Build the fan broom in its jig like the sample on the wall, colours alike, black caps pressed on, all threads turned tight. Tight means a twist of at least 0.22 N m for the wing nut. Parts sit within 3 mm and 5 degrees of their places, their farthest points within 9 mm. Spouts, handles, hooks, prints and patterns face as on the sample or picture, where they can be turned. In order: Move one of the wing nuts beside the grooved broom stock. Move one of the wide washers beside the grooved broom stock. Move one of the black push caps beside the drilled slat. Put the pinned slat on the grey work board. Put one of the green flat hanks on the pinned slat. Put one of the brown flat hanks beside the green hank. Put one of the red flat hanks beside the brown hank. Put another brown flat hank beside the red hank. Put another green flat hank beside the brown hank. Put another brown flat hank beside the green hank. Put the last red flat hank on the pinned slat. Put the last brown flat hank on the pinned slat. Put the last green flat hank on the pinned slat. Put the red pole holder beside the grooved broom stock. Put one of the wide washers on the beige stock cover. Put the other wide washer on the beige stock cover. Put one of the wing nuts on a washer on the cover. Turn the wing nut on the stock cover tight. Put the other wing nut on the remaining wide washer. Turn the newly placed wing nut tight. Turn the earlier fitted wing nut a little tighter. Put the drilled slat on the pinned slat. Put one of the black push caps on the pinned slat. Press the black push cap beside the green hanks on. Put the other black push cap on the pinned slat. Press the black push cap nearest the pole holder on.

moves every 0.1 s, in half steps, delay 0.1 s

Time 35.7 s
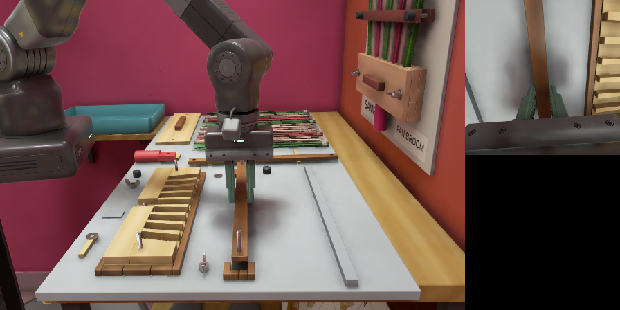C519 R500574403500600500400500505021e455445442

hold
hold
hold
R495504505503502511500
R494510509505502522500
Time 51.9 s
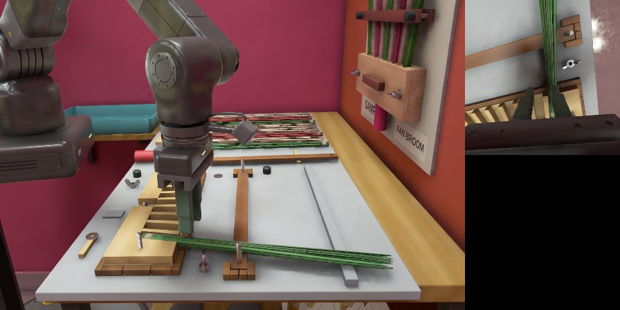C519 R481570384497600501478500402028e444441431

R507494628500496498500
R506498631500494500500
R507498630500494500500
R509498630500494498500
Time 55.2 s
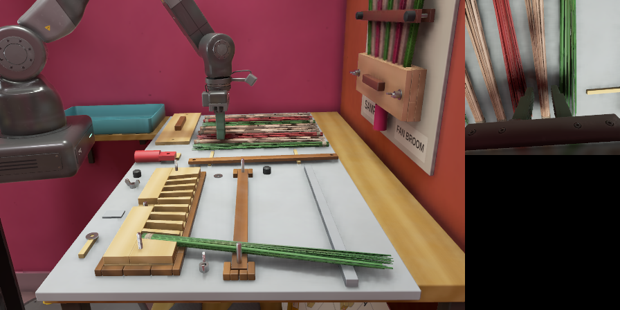C519 R490577504500600500495500400028e448435506

hold
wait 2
R499498498500500500472
hold
hold
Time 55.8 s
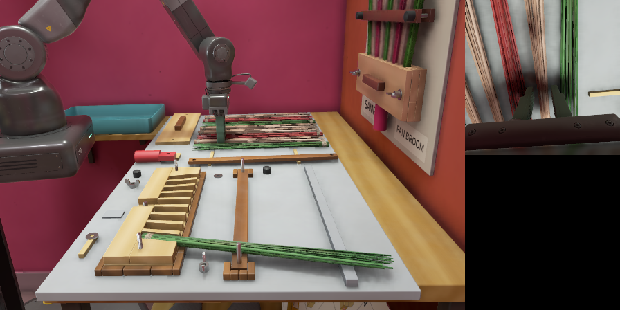C519 R490578504500600500494500400028e449436506

hold
R498504500
hold
R500496500
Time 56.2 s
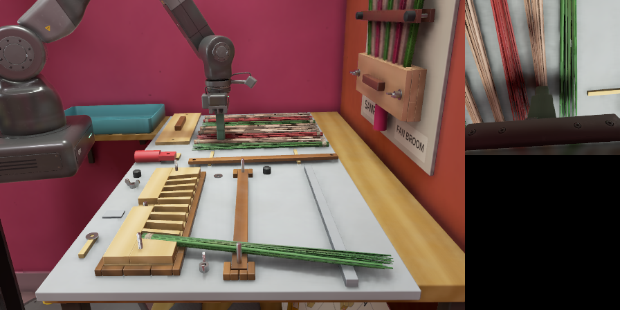C519 R490577504500600500494500400000e449436506

R500480500
R499454489
R495428472
R492428440500502498500
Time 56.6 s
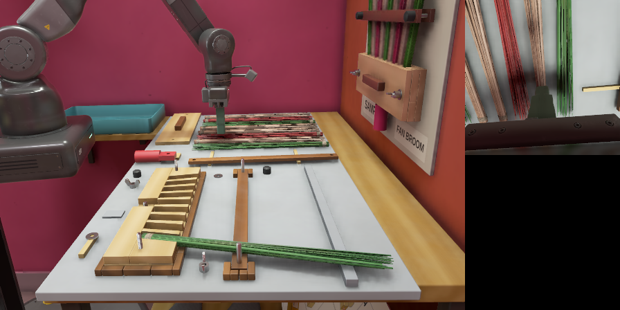C519 R490569502500600500494500400000e443430502

R491446405500504500500
R491470380
R490486374500504500500
R489496371500504500500
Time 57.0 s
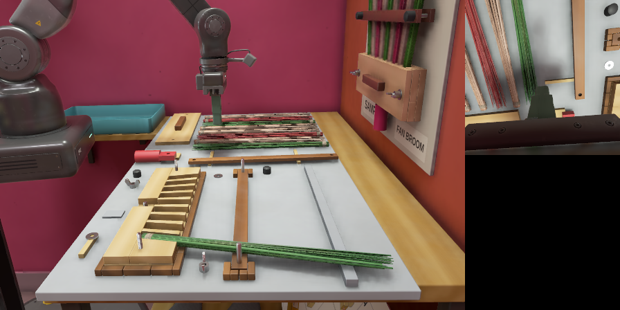C519 R488561479500600500492500400000e439424487

R489498371500504500500
R491500370498504500500
R489500370498504500500
R489500371498504500500
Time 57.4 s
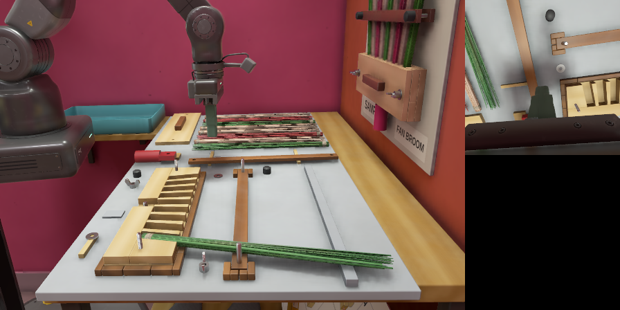C519 R486561451500600501489501401000e440424472

R489500371498504500500
R489500371498504500500
R489500371500504500500
R491498372500504500500
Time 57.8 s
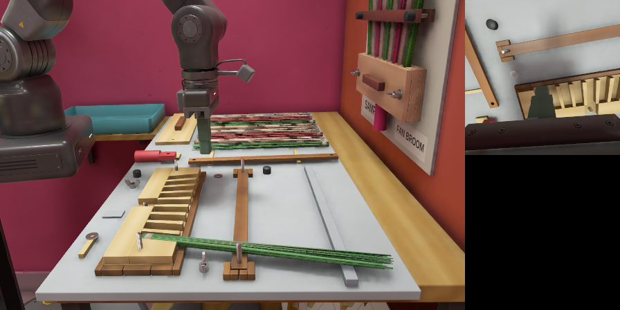C519 R484561424500600501486501401000e440427456

R491500372498504501500
R490502374498504501500
R489506378498504500500
R490514390498504500500
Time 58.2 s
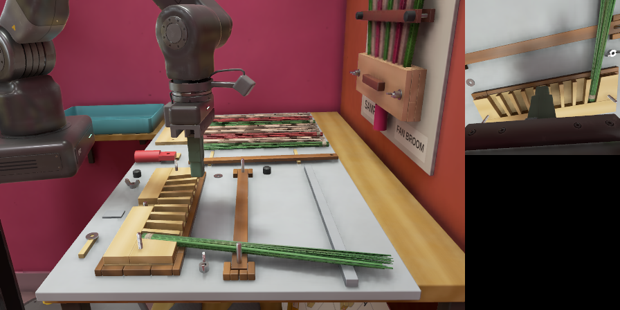C519 R482562396500600501483501401000e440432440

R491524411
R494530441498502500500
R496532468
R499524487
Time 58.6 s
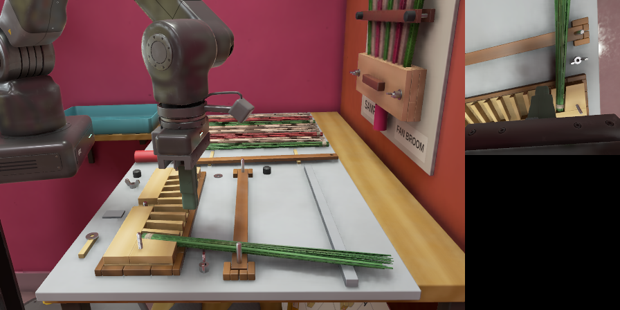C519 R481568382500600500481500402000e442440430

R499510498
hold
R498498501
hold
R499494514500500500528
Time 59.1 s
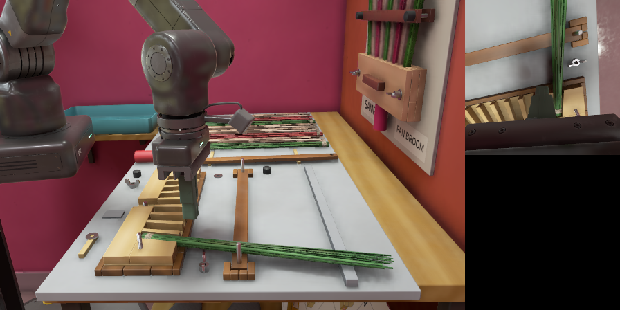C519 R481569381500600500481500402000e443441430

R500486539
R503482571500498500500
R505484602500496500500
R507492621500496500500
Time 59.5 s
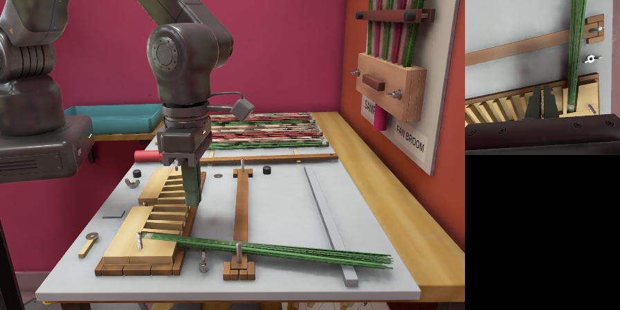C519 R482567395500600500483500402026e443435438

R507496628500496500500
R507498628500496500500
R507498628502496500500
R507498628502496499500
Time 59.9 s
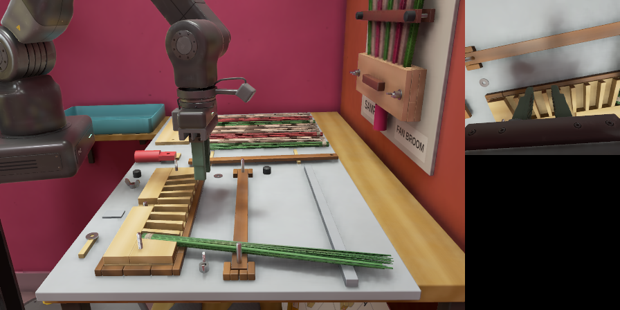C519 R484566422500600500486500401028e444430454

R507498628500496498500
R507498628500496500500
R505498627502496500500
R508498626502496500500
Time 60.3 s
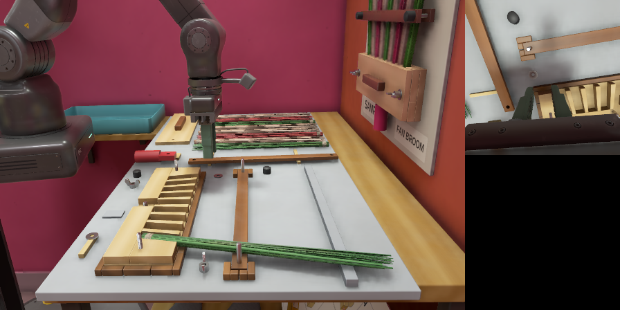C519 R486566449500600500488500401028e445427471

R508498626500494498500
R507500628
R507498628502496500500
R508500624502496500500
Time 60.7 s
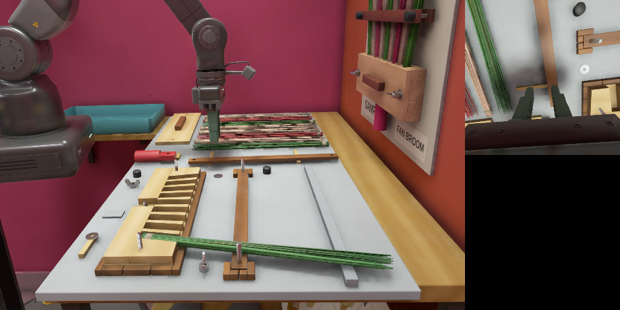C519 R488566476500600499492499400028e444427487

R507504619502496500500
R506512609502496500500
R506522590
R505528563500498498500
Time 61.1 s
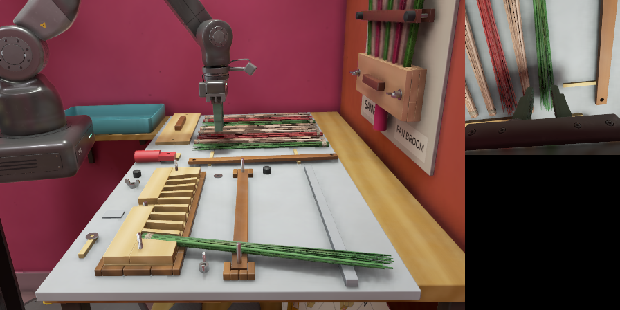C519 R490569500500600500494500400028e444430501

R502530533
R499522512
R500510502502500500500
hold
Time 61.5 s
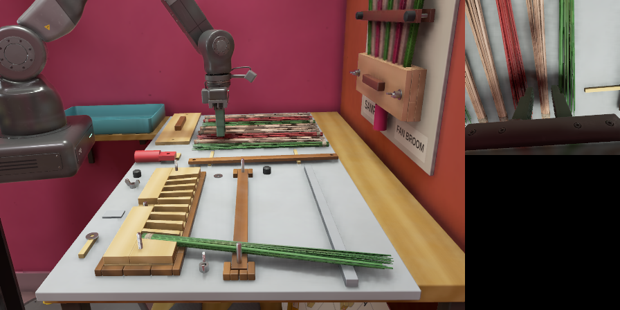C519 R490574504500600500495500400028e446433505

hold
hold
R498508500
R499516498
R499518498
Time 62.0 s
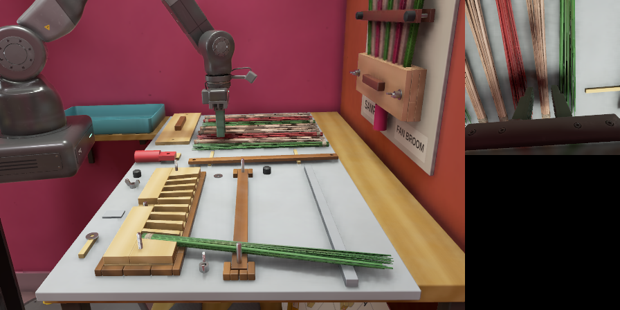C519 R490575504500600500495500400028e448435505

R499514498
R498508500
hold
hold
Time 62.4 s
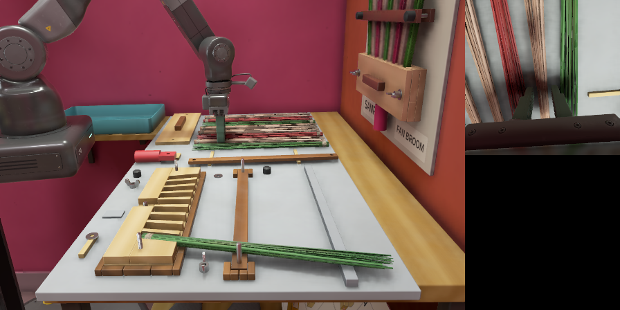C519 R490578504500600500495500400028e449436506

hold
R498500500500500500472
hold
hold
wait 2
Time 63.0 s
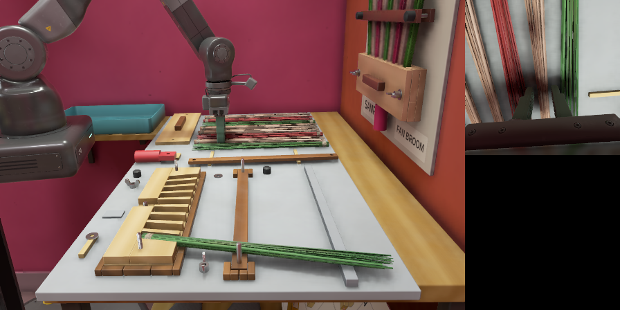C519 R490578504500600500495500400018e449436506

hold
R499488498
R499472498
R497454487
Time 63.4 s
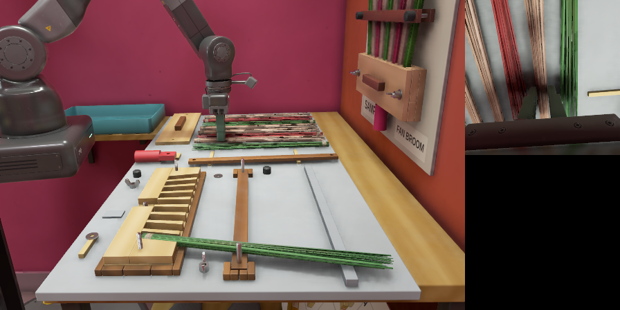C519 R490576504500600500495500400018e448434505

R497438464500502498500
R494440433
R492460401500504500500
R490480382
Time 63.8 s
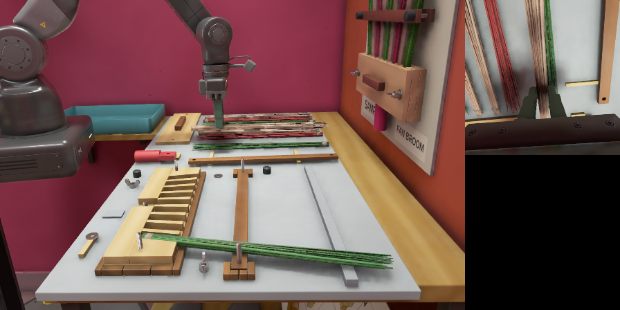C519 R489565491500600500493500400018e441426495

R490492374500504500500
R488496373498504500500
R490498374498504500500
R490498374498504500500
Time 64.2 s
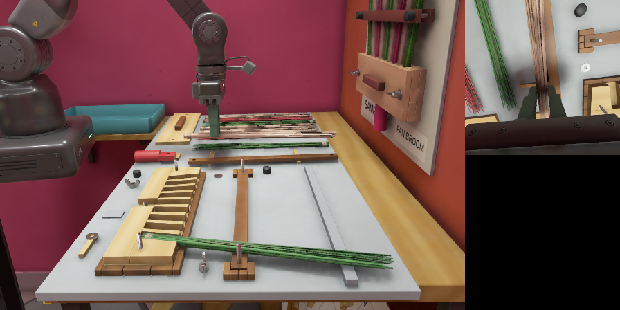C519 R487564464500600501490501400018e442425479

R490500374498504500500
R490500374498504500500
R490500376498504500500
R490498376498504500500
